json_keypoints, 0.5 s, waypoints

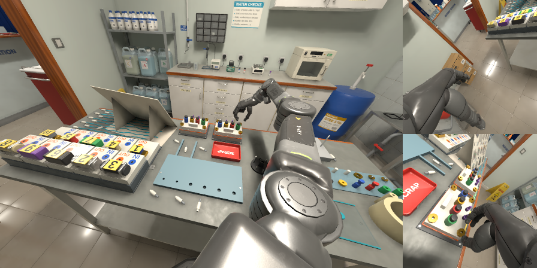R 336 -743 107, 0 -1 -100, 90 44 0, 28, tips 15 25 124, 24 68 125, 6 68 125, -10 40 66, -21 40 60. L 259 522 387, 0 0 -100, -100 0 0, 96, tips 15 12 123, 21 -106 124, 4 -106 125, -13 -107 122, -28 -104 102. Base. Head -48 38. Camera 69 -65 538, 50 -59 -63, -74 -67 3
{"right": {"points": [336.4, -742.2, 227.4, 314.5, -753.8, 107.6, 357.7, -732.3, 107.3], "thumb": [15.0, 24.9, 124.3], "index": [23.8, 68.2, 125.2], "middle": [5.9, 68.1, 124.9], "ring": [-9.7, 40.5, 66.0], "little": [-21.0, 39.5, 59.6]}, "left": {"points": [259.7, 521.8, 507.0, 201.3, 521.7, 387.2, 317.3, 521.9, 386.8], "thumb": [15.1, 12.0, 123.1], "index": [21.1, -105.7, 124.2], "middle": [4.0, -106.2, 125.3], "ring": [-12.5, -106.9, 121.5], "little": [-28.1, -104.4, 102.2]}, "base": [0.0, 0.0, 0.000], "head": [-0.841, 0.655]}

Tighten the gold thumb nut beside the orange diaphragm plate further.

{"right": {"points": [333.9, -742.6, 195.3, 317.1, -751.0, 75.2, 351.7, -734.2, 75.4], "thumb": [15.0, 29.9, 124.3], "index": [23.7, 64.0, 125.2], "middle": [5.9, 63.9, 124.9], "ring": [-9.8, 40.6, 65.9], "little": [-21.2, 39.5, 59.3]}, "left": {"points": [259.9, 521.4, 507.2, 201.4, 521.2, 387.5, 317.4, 521.4, 386.9]}}
